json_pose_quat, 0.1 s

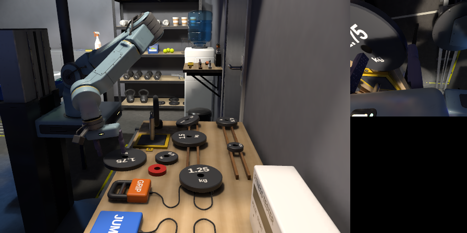R 262 -359 31, 17 0 -99, -99 -1 -17, 68. Base. Camera 563 -1172 424, -7 95 -31, 100 7 -1
{"arm": {"position": [0.262, -0.359, 0.031], "rotation": [0.058, -0.710, 0.700, -0.060], "gripper": 0.068}, "base": [0.000, 0.000, 0.000]}

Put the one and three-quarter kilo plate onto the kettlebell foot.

{"arm": {"position": [0.259, -0.360, 0.029], "rotation": [0.113, -0.703, 0.693, -0.112], "gripper": 0.034}}
